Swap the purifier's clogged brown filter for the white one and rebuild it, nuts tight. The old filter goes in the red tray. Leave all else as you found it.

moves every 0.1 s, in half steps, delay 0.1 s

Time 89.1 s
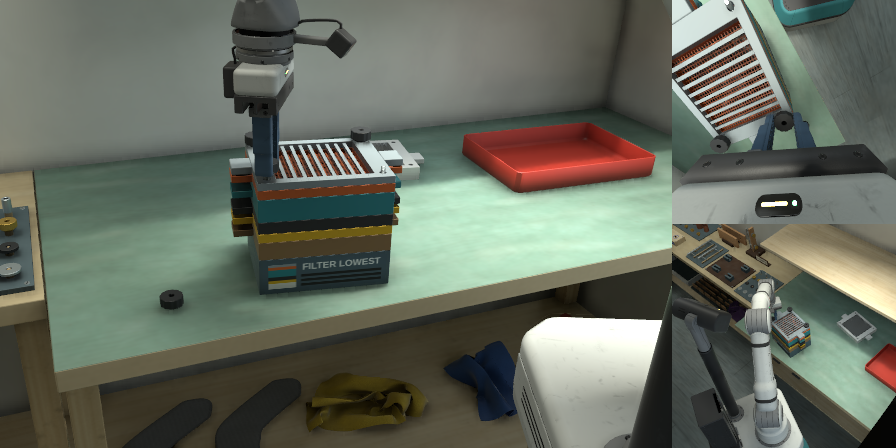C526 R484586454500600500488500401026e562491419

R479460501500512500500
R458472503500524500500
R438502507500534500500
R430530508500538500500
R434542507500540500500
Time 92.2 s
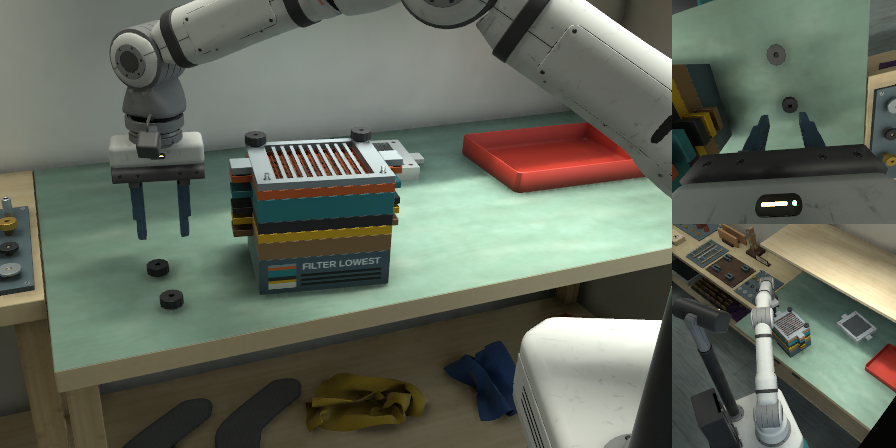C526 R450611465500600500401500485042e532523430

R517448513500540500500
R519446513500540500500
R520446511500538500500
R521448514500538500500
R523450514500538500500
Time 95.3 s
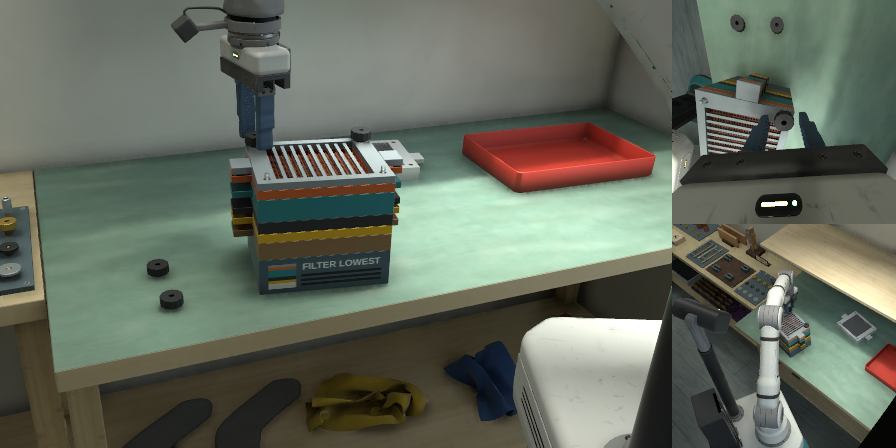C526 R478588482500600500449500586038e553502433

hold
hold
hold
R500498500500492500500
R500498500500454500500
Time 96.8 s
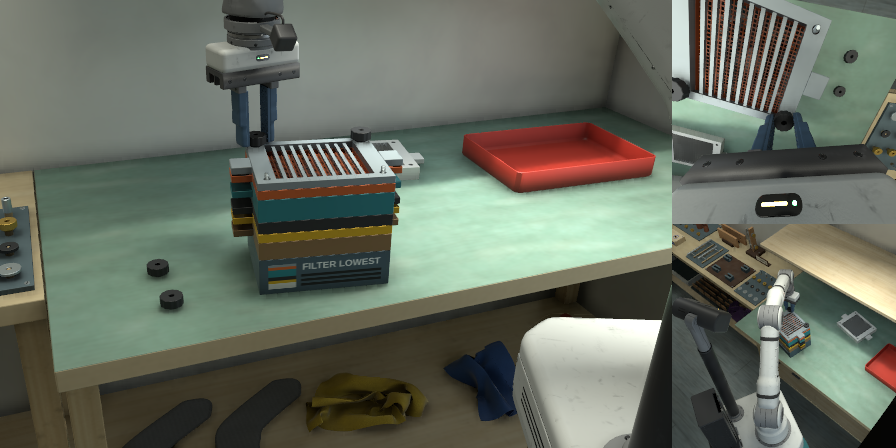C526 R478588482500600501432501427026e553502433

R502498501498384499500
R502498501498384499500
R502498501500382500500
R502498501500382500500
R502498501498384499500
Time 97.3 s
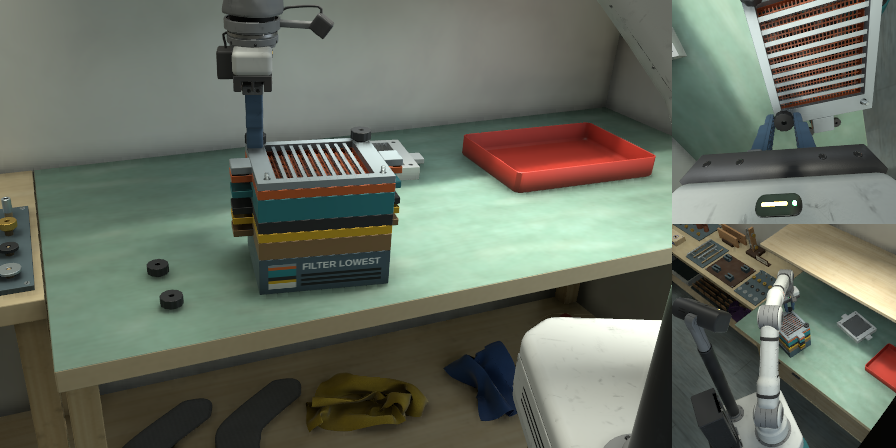C526 R478588482500600501528501404026e553502433

R502498501498384499500
R502498501500384500500
R502498501500382500500
R501498502500382500500
R501498502500384500500
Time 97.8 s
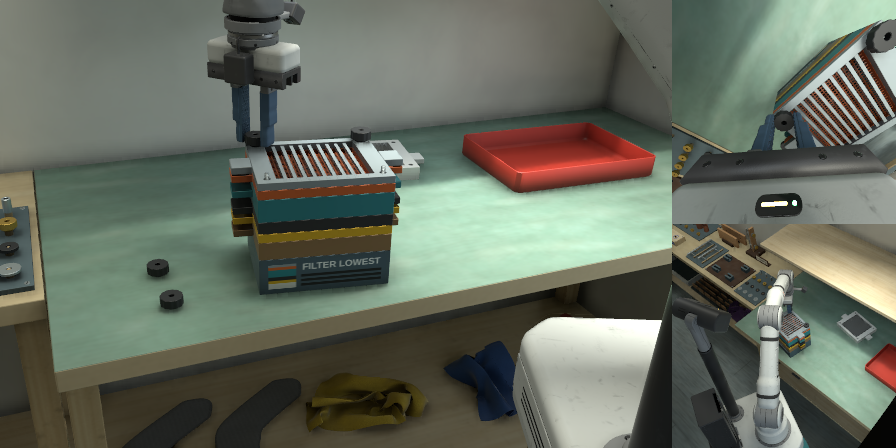C526 R478588482500600501597500475026e553502433

R501498502500384500500
R501498502498384499500
R501498502498390499510
R499498502499428502509
hold
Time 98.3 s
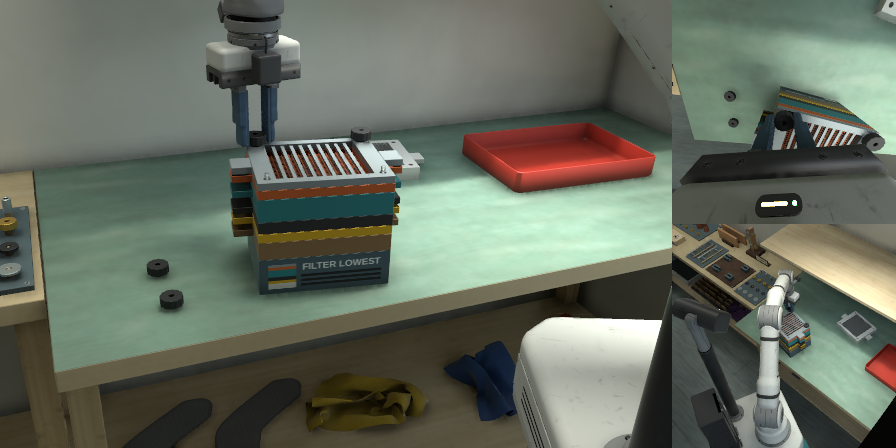C526 R478588482500600500575500567030e553502433

R500500500500496500500
hold
hold
R501500498500546500500
R501500498500592500500
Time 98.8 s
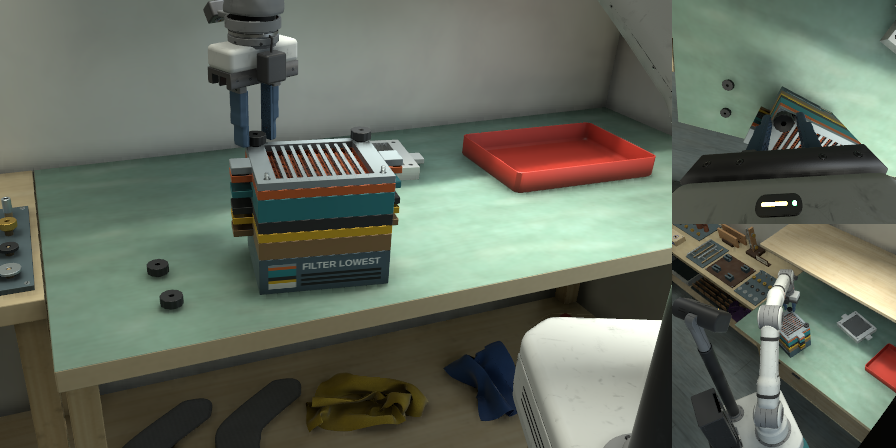C526 R478588482500600500572500569035e553502433

R500500500500616500500
R500500500500618500500
R500500500500618500500
R500498500500618500500
R500498500500618500500
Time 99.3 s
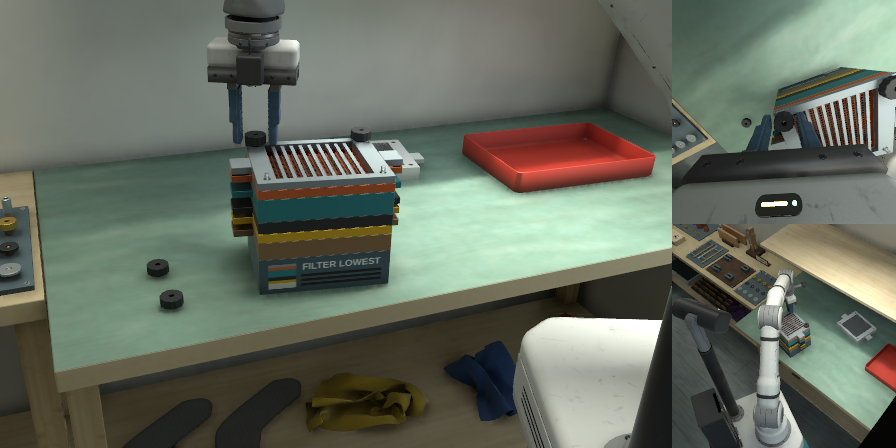C526 R478588482500600500597500475035e553502433

R500500500500618500500
R500500500498618499500
R500500500498616499500
R502500501500616500500
R502500499500618500500
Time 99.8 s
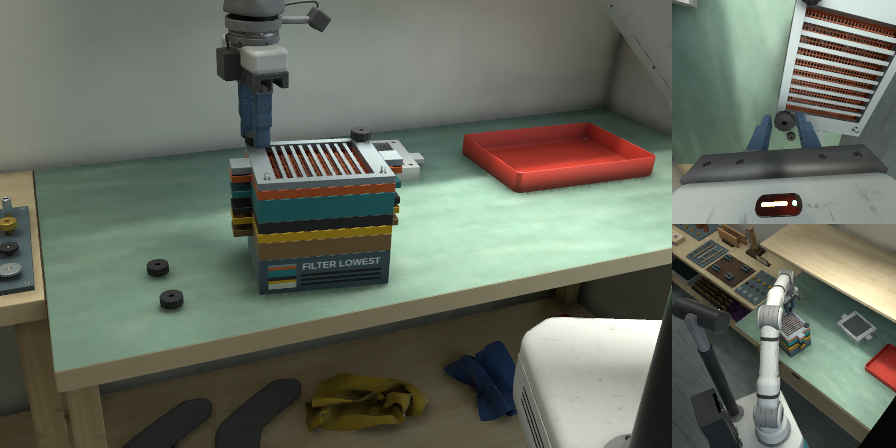C526 R478588482500600500527500404035e553502433

R501498498500618500500
R500498500500618500500
R499500502501618498500
R500500500498618499500
R500500500500618500500
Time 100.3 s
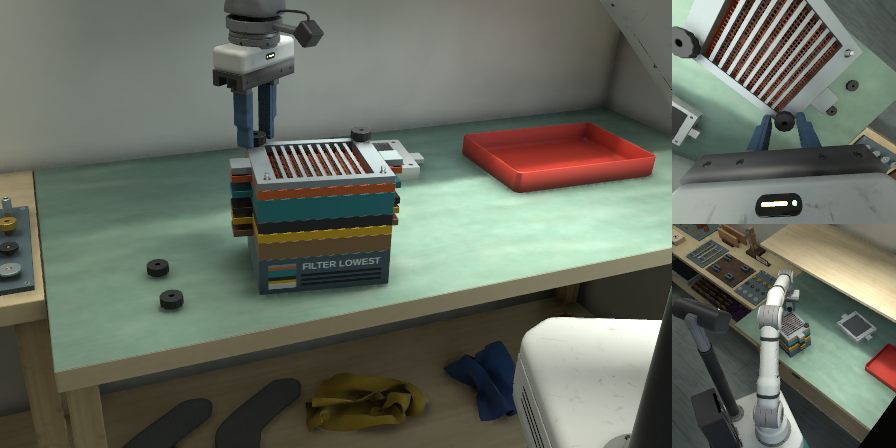C526 R478588482500600501430501428035e553502433

R500500500500618500500
R500500500500618500500
R500500500500618500500
R500500500500618500500
R501498498500616500500
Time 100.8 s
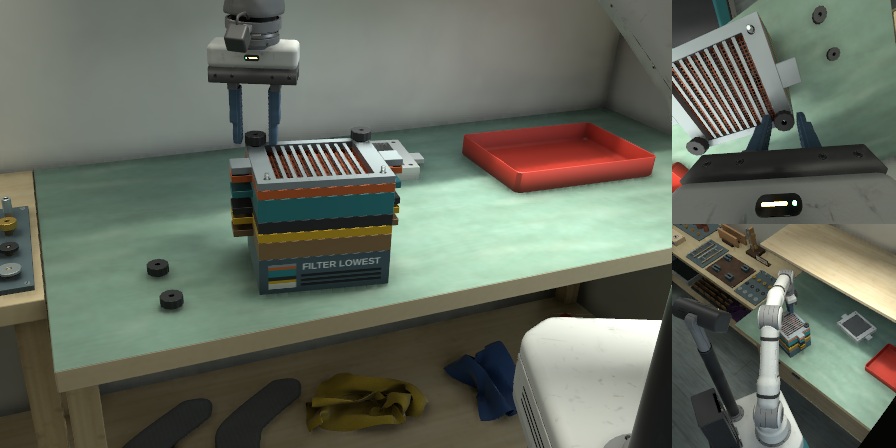C526 R478588482500600501403500524035e553502433

R501500498500616500500
R500500500500618500500
R500500500500618500500
R500500500500618500500
R500500500500618500500
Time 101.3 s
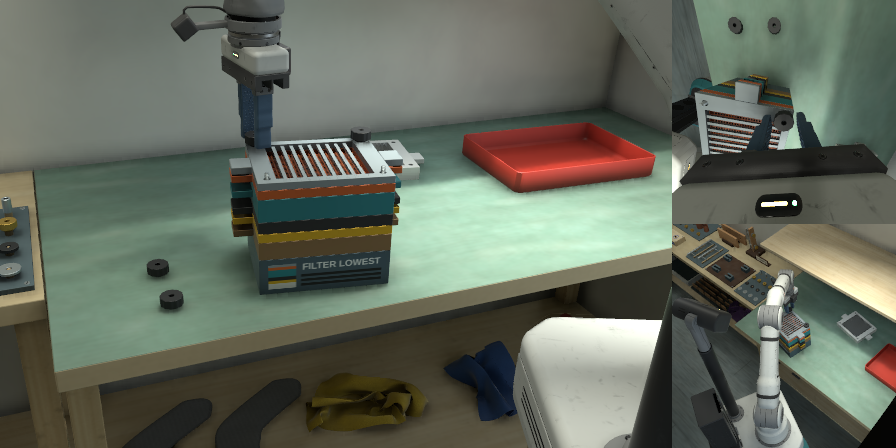C526 R478588482500600500471500596035e553502433

R500500500500610500500
R500500500500572500500
hold
hold
R500500500500500500483
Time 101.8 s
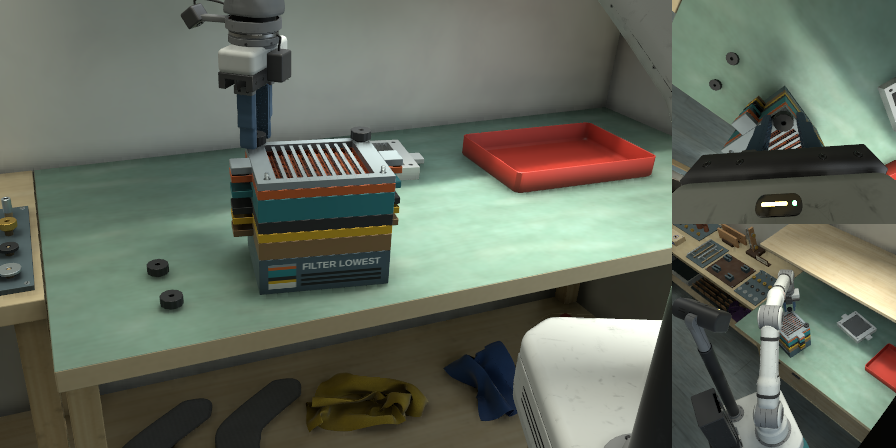C526 R478588482500600500534500594035e553502433

hold
hold
hold
hold
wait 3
R500498500500454500500
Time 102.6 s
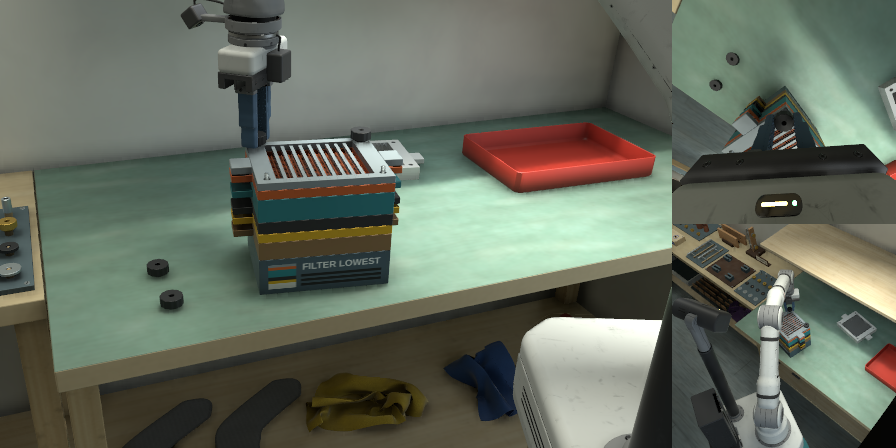C526 R478588482500600500534500594026e553502433

R500498500500406500500
R500498500500384500500
R500498500500382500500
R500498500500382500500
R500498500500382500500
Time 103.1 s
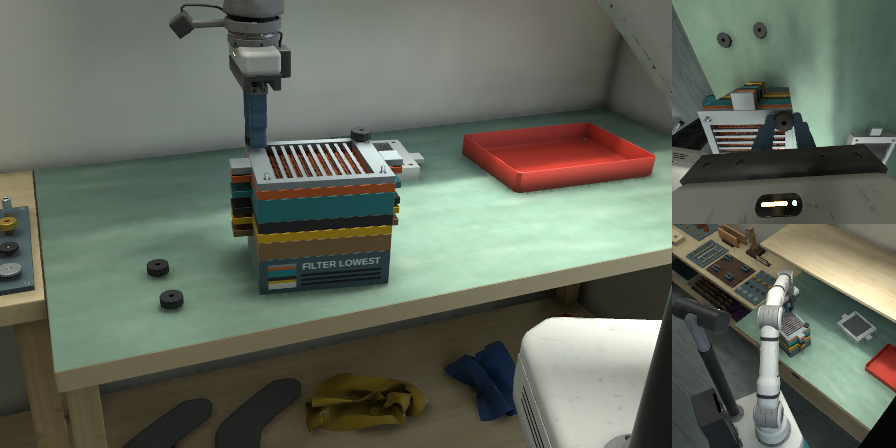C526 R478588482500600500453500588026e553502433

R500498500500382500500
R500498500500382500500
R500498500500382500500
R500498500499382502500
R500498500499382502500
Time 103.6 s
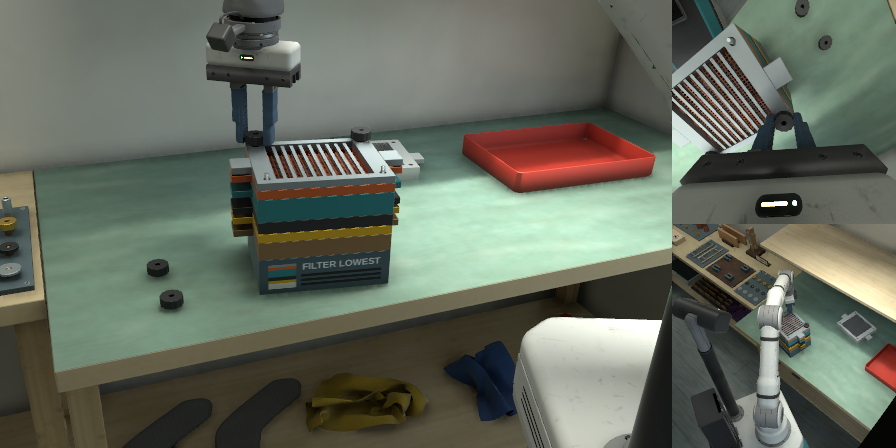C526 R478588482500600501400500504026e553502433

R502498501500382500500
R502498501500382500500
R502498501500382500500
R502498501500384500500
R502498501500384500500
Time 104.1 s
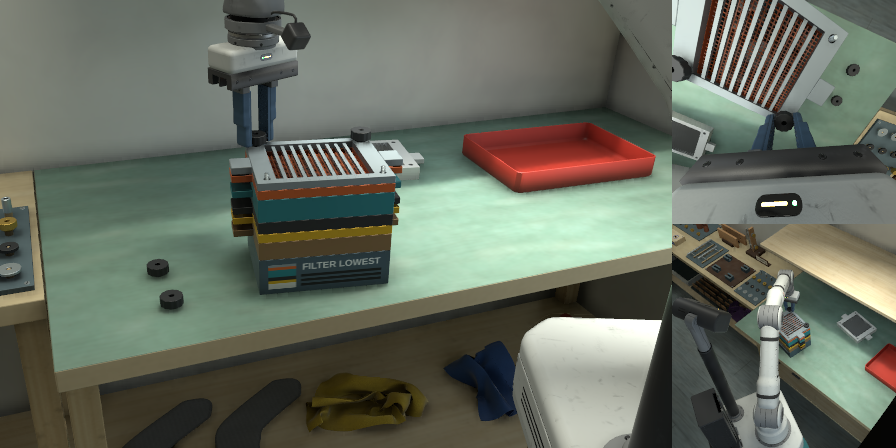C526 R478588482500600501446501416026e553502433

R502498501500382500500
R502498501500382500500
R502498501500382500500
R502498501500382500500
R502498501500382500500
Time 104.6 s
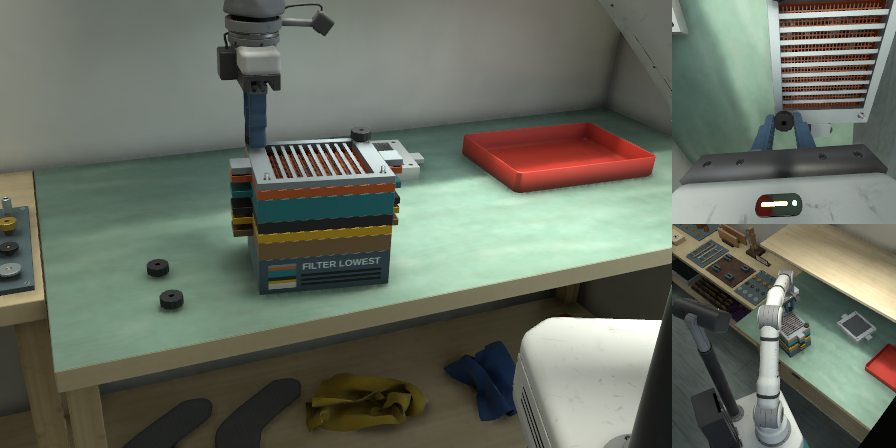C526 R478588482499600500545501411026e553502433

R502498501500382500500
R502498501500382500500
R502498501500382500500
R502498501500382500500
R502498501500382500500
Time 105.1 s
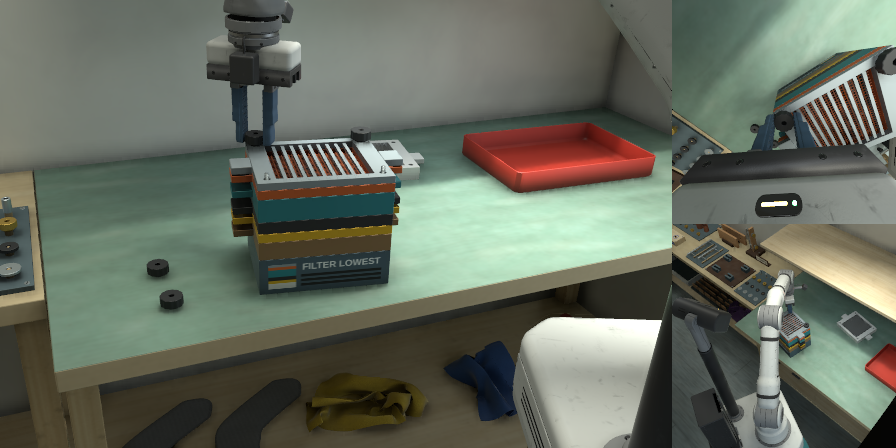C526 R478588482500600500600500494026e553502433

R502498501500382500500
R502498501500390500510
R500498500500428500509
hold
R500500500499494502500
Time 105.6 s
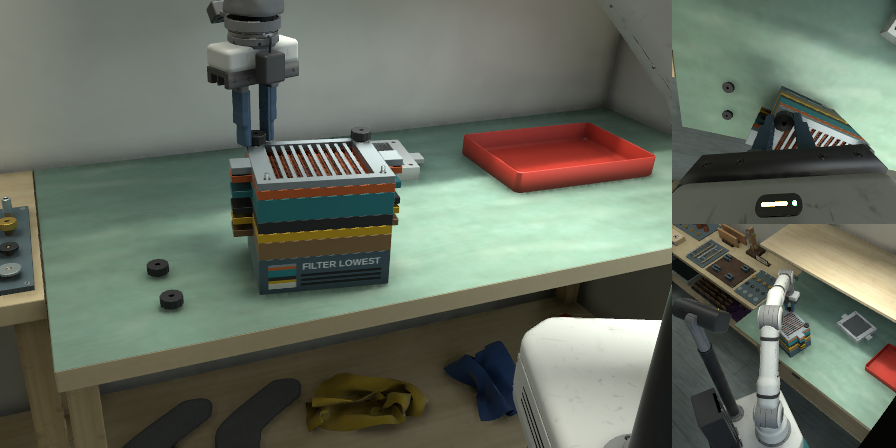C526 R478587482500600500571500570033e553502433

hold
R502500501500500500500
hold
hold
hold
R500500500500546500500
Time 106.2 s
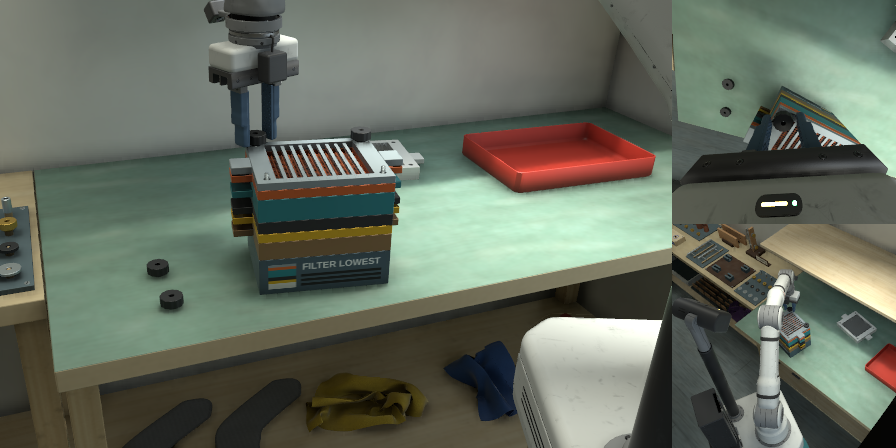C526 R478588482500600500571500571035e553502433

R500500500500594500500
R500500500500616500500
R500498500500618500500
R500498500500618500500
R500500500500618500500
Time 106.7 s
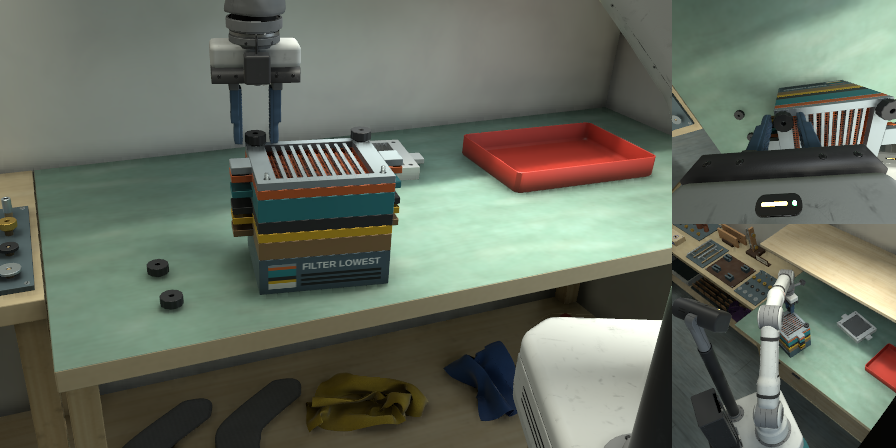C526 R478588482499600500600501495035e553502433

R500500500499618498500
R500500500499618498500
R500500500500618500500
R501500498500616500500
R501498498500616500500
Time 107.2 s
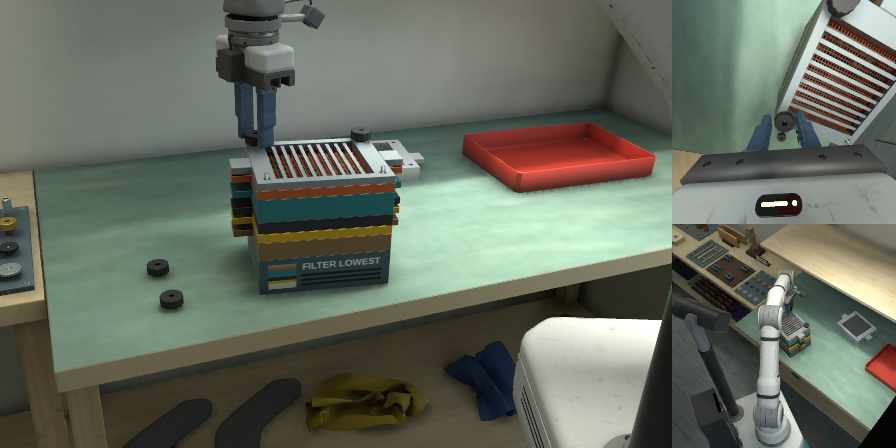C526 R478588482500600500546500411035e553502433

R500498500500618500500
R500500500500618500500
R500500500500618500500
R498500499498618499500
R500500500498618499500
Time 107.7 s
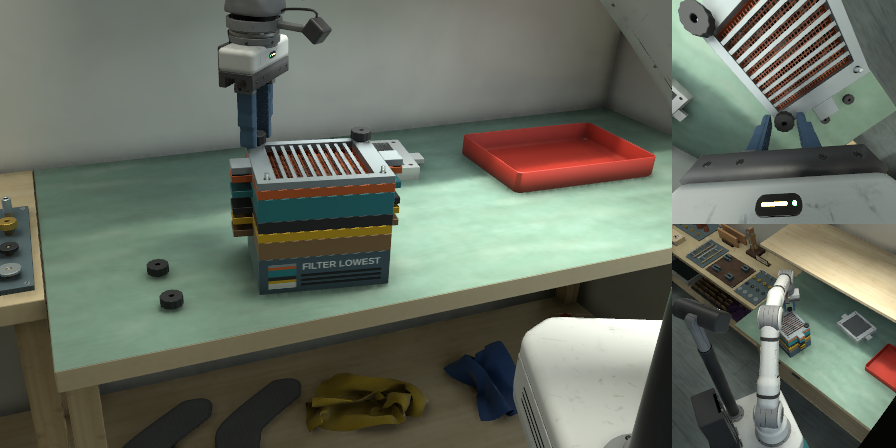C526 R478588482499600501447500415035e553502433

R500498500500618500500
R500500500501618498500
R500498500500618500500
R500500500500618500500
R502500501500618500500
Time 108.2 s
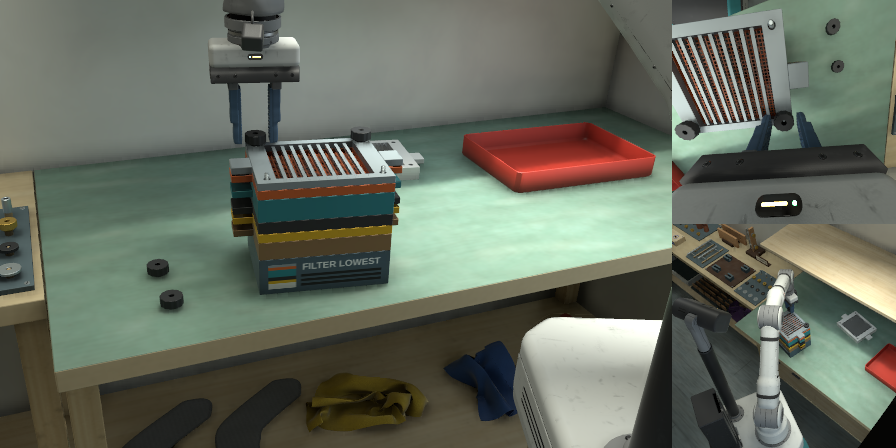C526 R478587482500600500400500503035e553502433

R501500498498616499500
R500500500498616499500
R500498500500618500500
R500500500501618498500
R500500500500618500500
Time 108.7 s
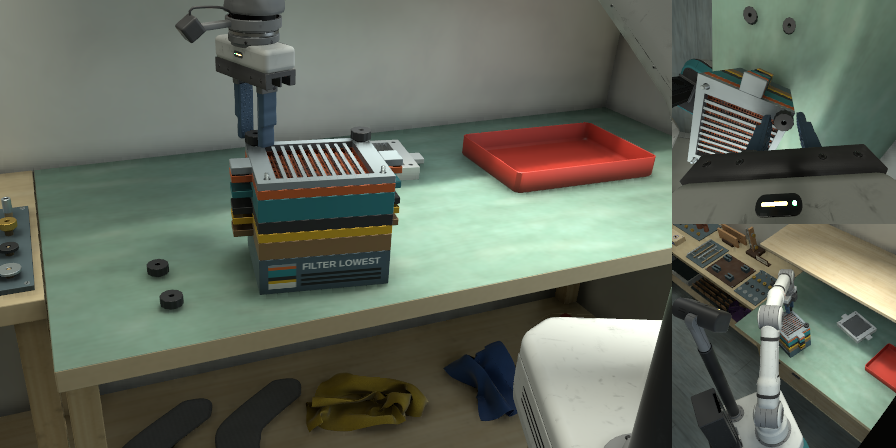C526 R478587482500600500452500588035e553502433

R500500500500618500500
R500498500500610500500
R500498500500572500500
R500500500
hold
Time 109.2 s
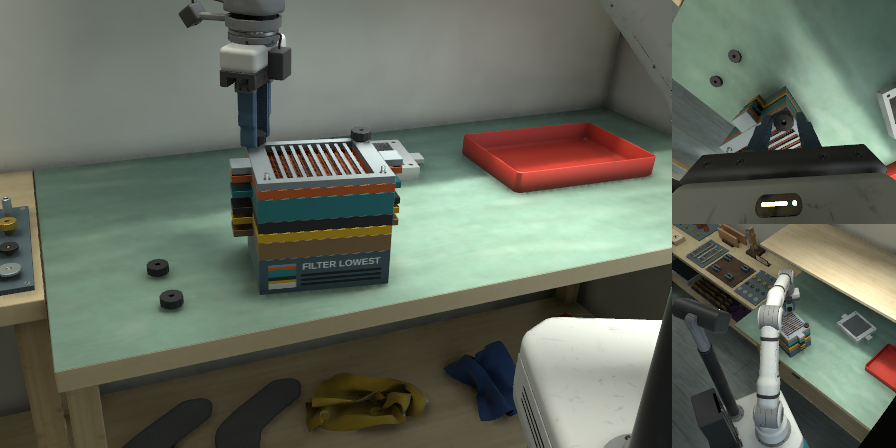C526 R478587482500600500533500594035e553502433

R500500500500500500483
hold
hold
hold
hold
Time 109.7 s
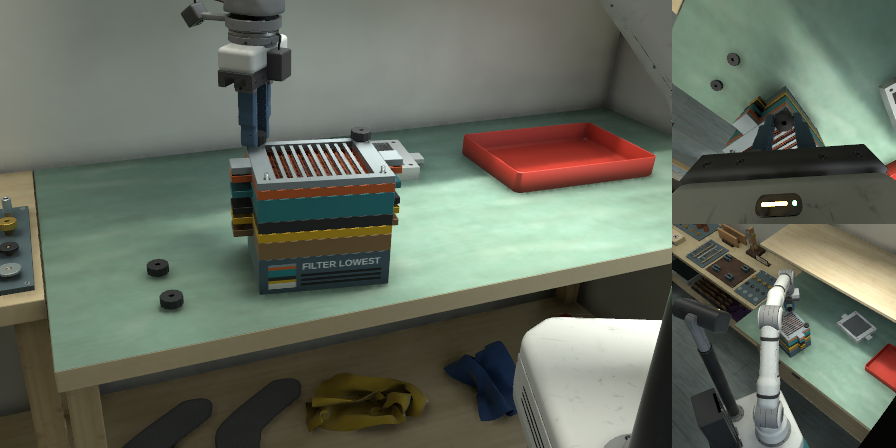C526 R478587482499600500534500594027e553502433

hold
hold
R500500500500500500490
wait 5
R500500500500454500500
R500500500500406500500
R500500500500384500500
R500500500502382501500
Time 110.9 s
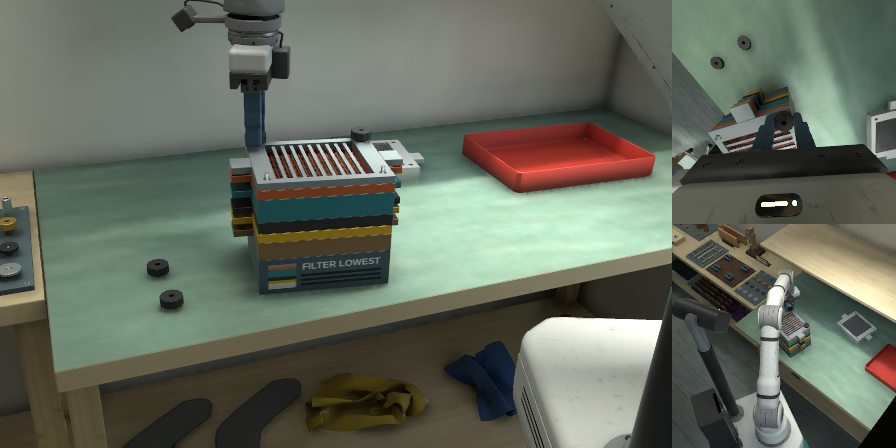C526 R478587482500600500483500599026e553502434

R500500500502382501500
R500500500500382500500
R500500500499382502500
R500500500499382502500
R500500500499382502500
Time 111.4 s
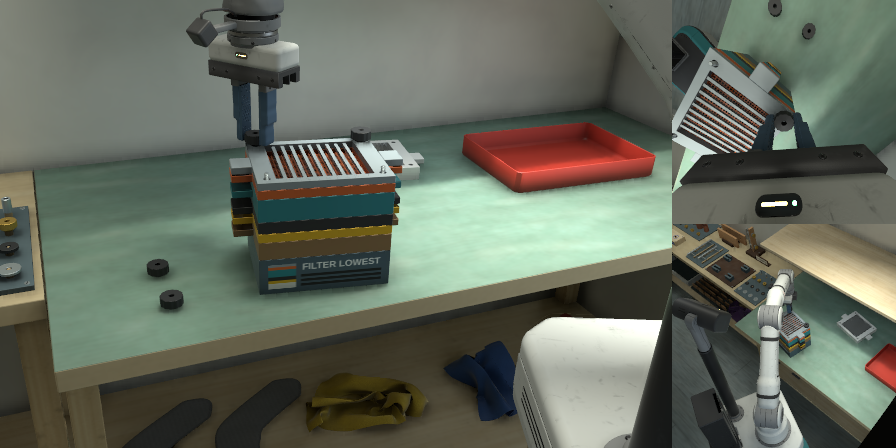C526 R478587482500600500406500535026e553502433

R500500500499382502500
R500500500499382502500
R500500500499382502500
R500500500499382502500
R500500500499382502500
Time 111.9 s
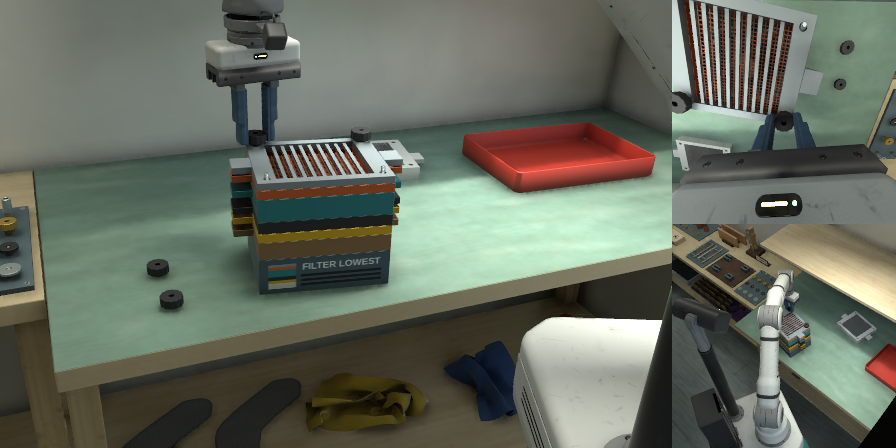C526 R478587482501600501423501436026e553502433

R500500500499384502500
R500500500498384501500
R500500500498382501500
R500500500498382501500
R500500500498382501500
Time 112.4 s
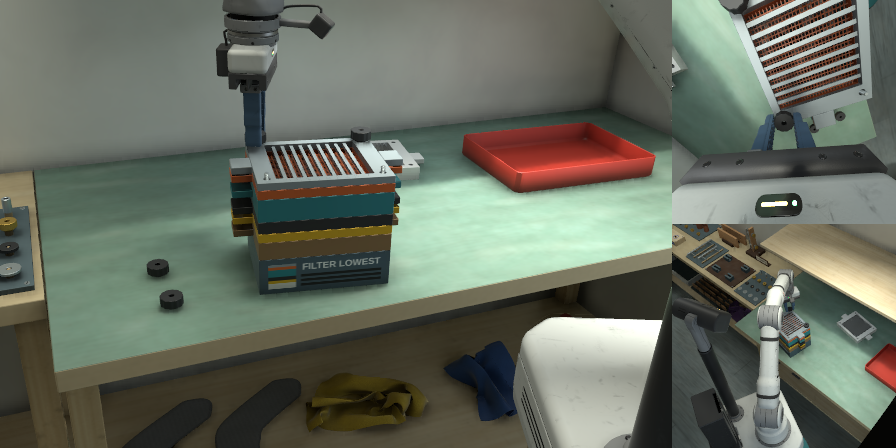C526 R478587482500600501516501401026e553502433

R500500500498382501500
R500500500500382500500
R500500500500382500500
R500500500500382500500
R500500500500382500500
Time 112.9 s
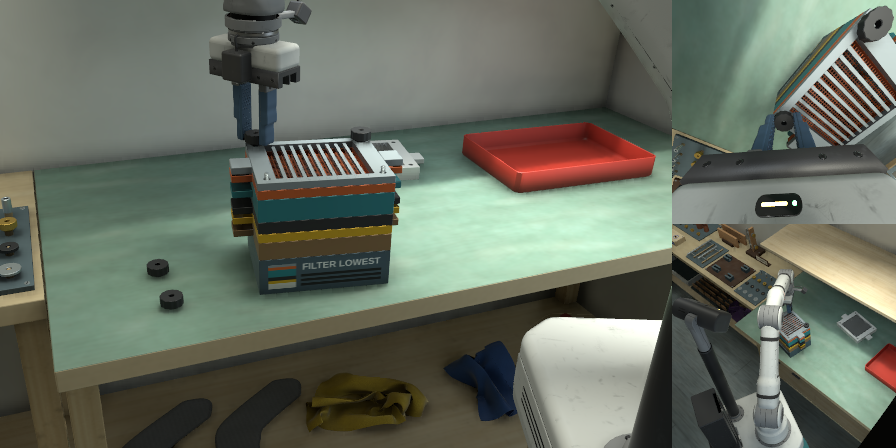C526 R478587482500600500593500464026e553502433

R500500500500382500500
R500500500500382500500
R500500500500382500500
R500500500500390500510
R500500500500428500500
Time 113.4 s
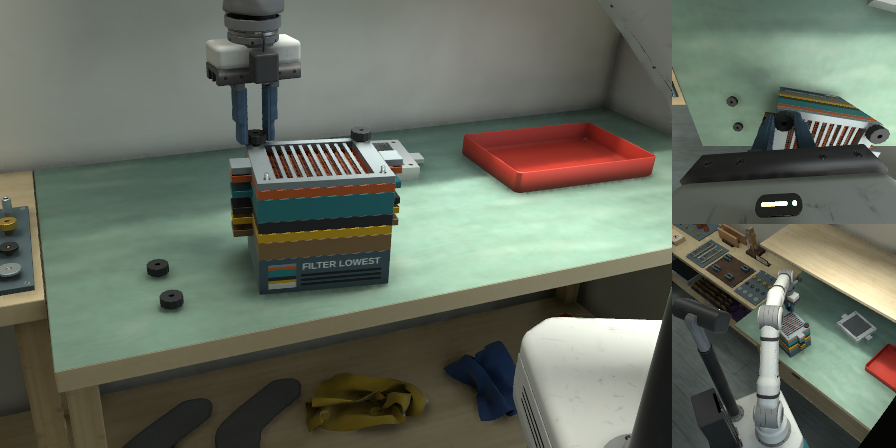C526 R478587482500600500579500561026e553502433

hold
hold
R500500500500500500500
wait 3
R500498500500546500500
R500498500500592500500
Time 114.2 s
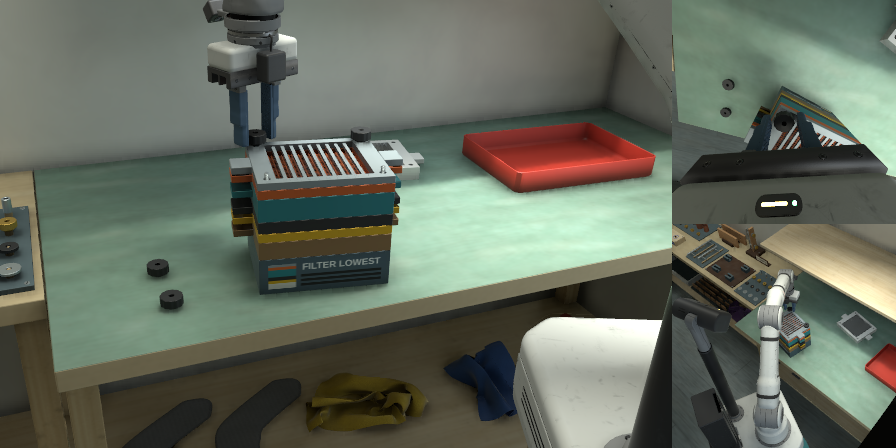C526 R478587482500600500572500569036e553502433

R500500500500616500500
R502500501500618500500
R502500501500618500500
R500498500500618500500
R500498500500618500500
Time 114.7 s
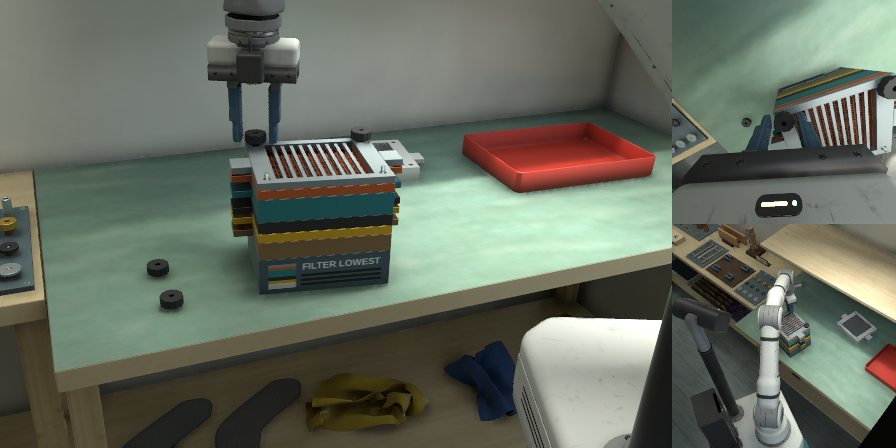C526 R478587482500600500597500475036e553502433

R500500500500618500500
R501500498500618500500
R500500500500618500500
R500500500501616498500
R500500500501616498500
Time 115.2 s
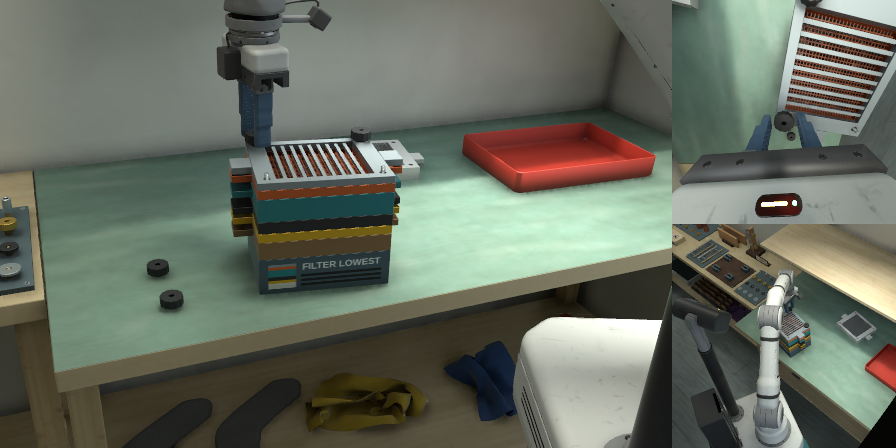C526 R478587482500600501527501404036e553502433

R500500500500618500500
R501498498500618500500
R500498500500618500500
R500500500500618500500
R500500500500618500500
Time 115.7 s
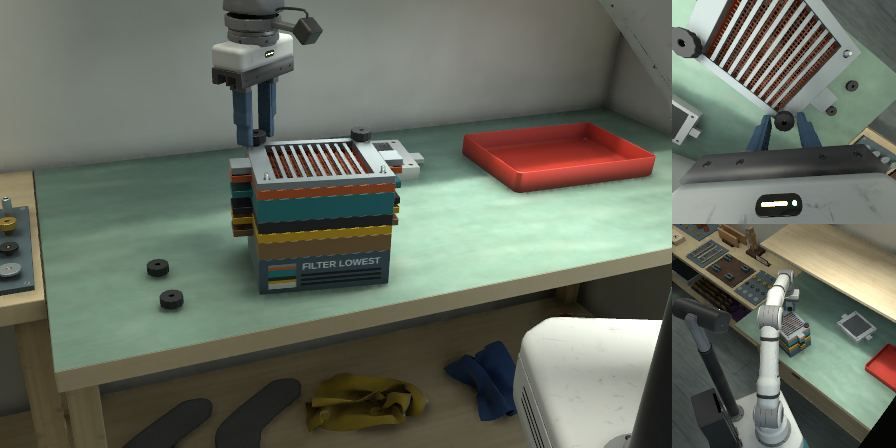C526 R478587482500600501431501428036e553502433

R502500501500618500500
R500500500500618500500
R500500500500618500500
R500500500500618500500
R501500498500618500500
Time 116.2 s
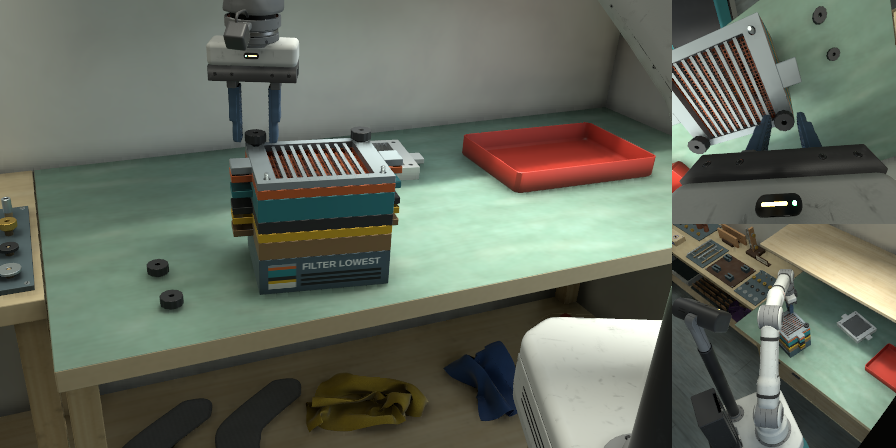C526 R478587482500600500403500524036e553502433

R500500500500616500500
R500498500500616500500
R500498500500618500500
R500500500500618500500
R500500500500618500500
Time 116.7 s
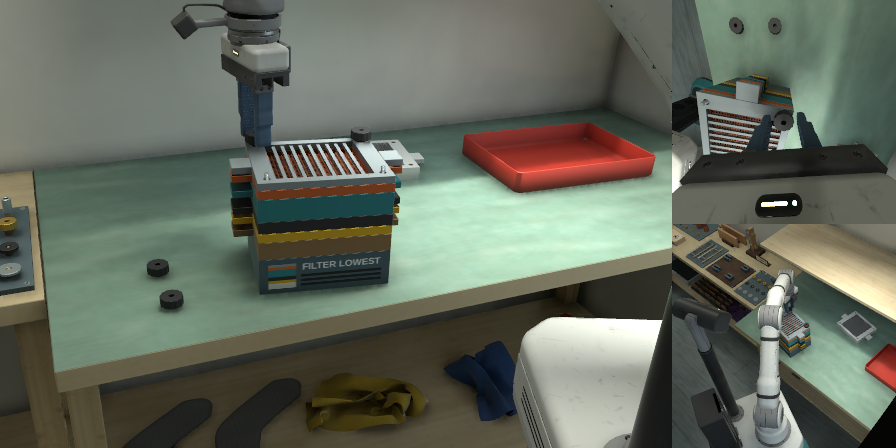C526 R478587482500600500472500596036e553502433

R500500500500610500500
R500500500500572500500
hold
hold
R500498500500500500482
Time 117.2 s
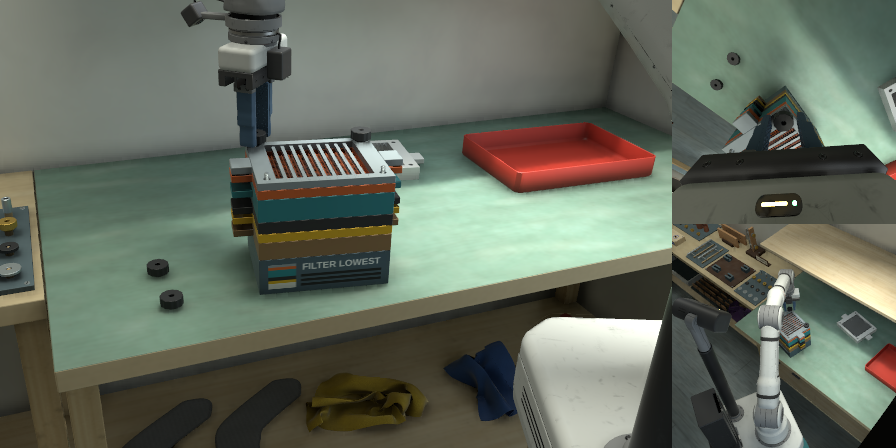C526 R478587482500600500534500594036e553502434

hold
hold
hold
R502500501
hold
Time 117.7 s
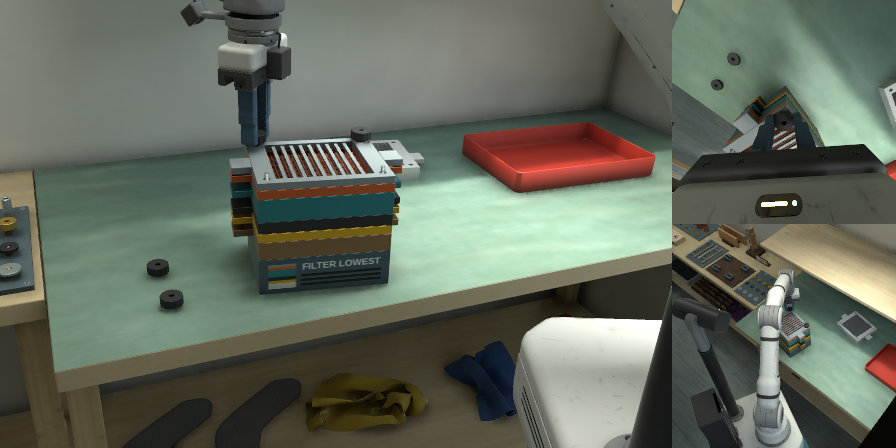C526 R478587482500600500534500594026e553502433

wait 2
R502500501500454500500
R502500501500408500500
R502500501500384500500
R502500501500380500500
R502500501500380500500
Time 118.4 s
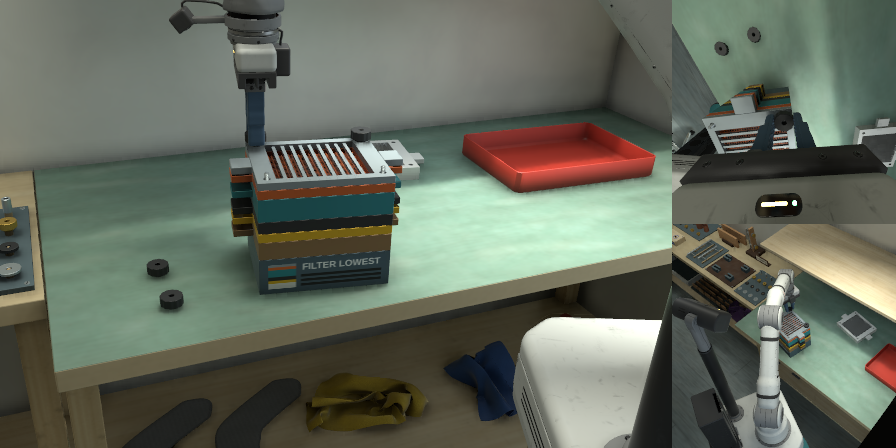C526 R478587482500600500463500593026e553502433

R502500501500380500500
R502500501500380500500
R502500501500380500500
R502500501500382500500
R502500501500382500500
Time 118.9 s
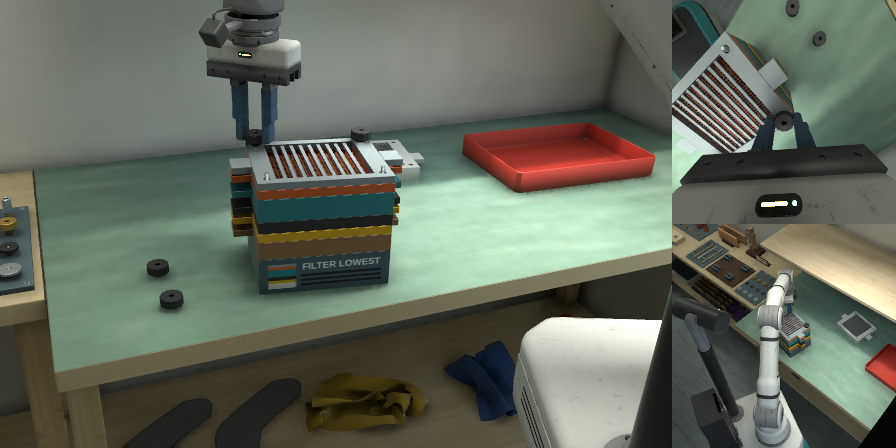C526 R478587482500600500401500515026e553502433

R502500501500380500500
R502500501500380500500
R502500501500380500500
R502500501500382500500
R502500501500382500500
